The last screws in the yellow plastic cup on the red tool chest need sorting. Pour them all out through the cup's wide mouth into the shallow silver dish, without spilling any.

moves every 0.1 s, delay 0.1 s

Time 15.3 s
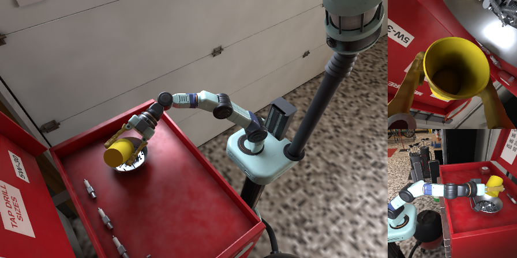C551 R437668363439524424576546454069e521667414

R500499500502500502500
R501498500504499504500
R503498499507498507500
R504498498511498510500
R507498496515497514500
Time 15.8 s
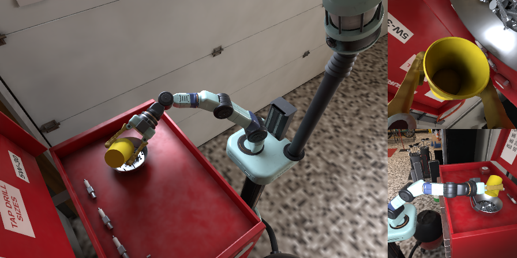C551 R438667362438526426571558461069e523666413

R511498495518496517500
R514498493520496517500
R517498492521495517500
R519499491521494518500
R520499490521494517500
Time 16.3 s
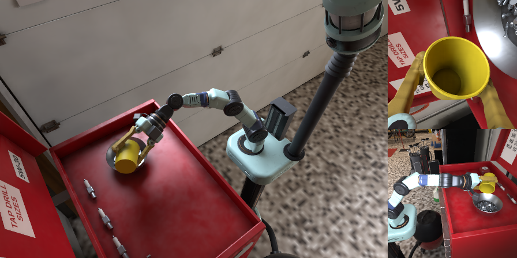C551 R444666359435531431552585490069e529661412

R522500489522494517500
R523500488522493516500
R525501488522493515500
R526501487521492515500
R526502487521492515500
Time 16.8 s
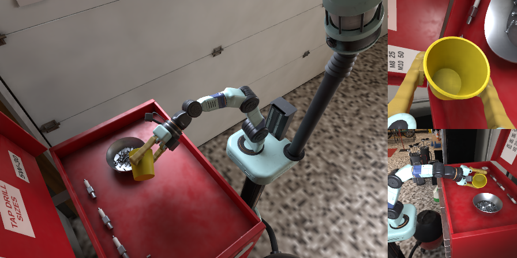C551 R457667352432538437521592533069e541655411

R527502487521492514500
R527502486520492512500
R527503486520492511500
R528504485520492512500
R529504484520491512500
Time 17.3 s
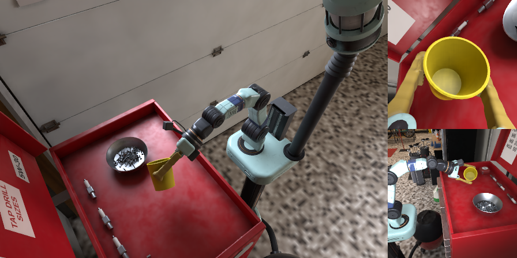C551 R472668345430544443492574567069e550653411

R531504484521490511500
R534504483521490511500
R535506482522490512500
R536508481522489511500
R537509481522489510500
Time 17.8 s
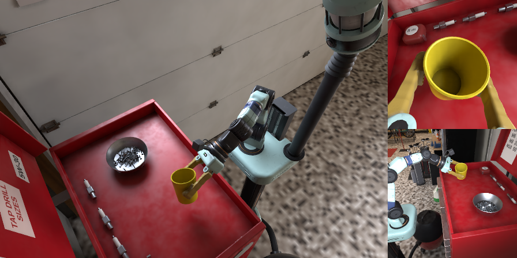C551 R490670335429549450465537586069e554653410

R537511481521489510500
R532515483518490508500
R525518487514492506500
R515519493509495503500
R506518498504498500500
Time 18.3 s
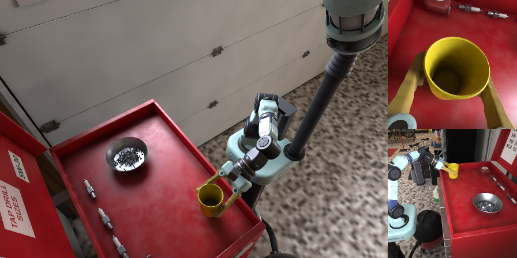C551 R507677327428553455447502585069e557654404

R501513500
R500507501
hold
R500501500501500500500
hold
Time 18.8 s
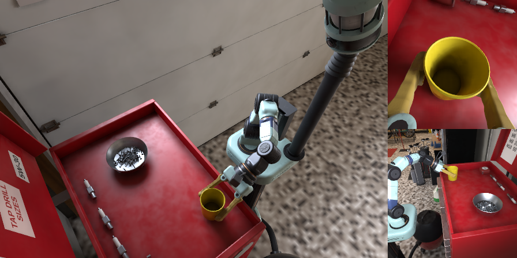C551 R508682326429554455446500584069e557654403

hold
R500501500500500500531
hold
hold
hold
